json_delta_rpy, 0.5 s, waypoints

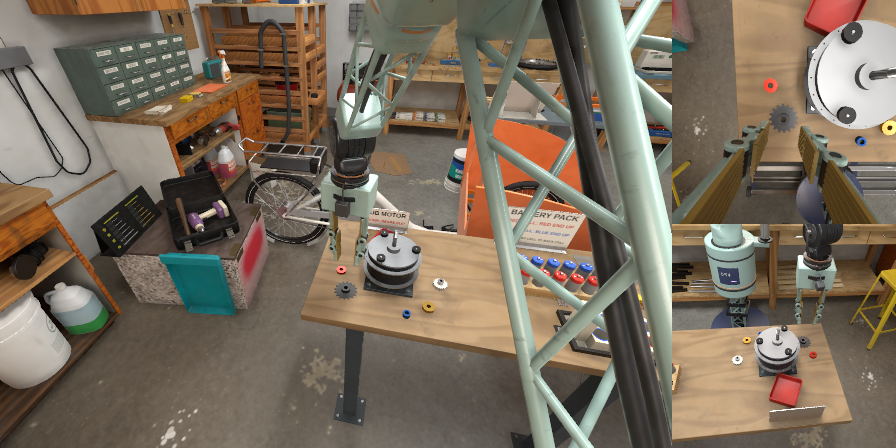R 656 437 154, 1 0 -100, 2 -100 0, 46. Base. Camera 61 241 732, 74 29 -60, 36 -93 0

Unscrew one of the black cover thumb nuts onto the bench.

{"arm": {"position": {"x": 60.2, "y": -26.8, "z": 102.5}, "rotation": {"roll": -0.2, "pitch": 0.4, "yaw": -44.7}, "grip": 0.23}, "base": {"forward": 0.0, "left": 0.1, "turn_left": 0.0}}
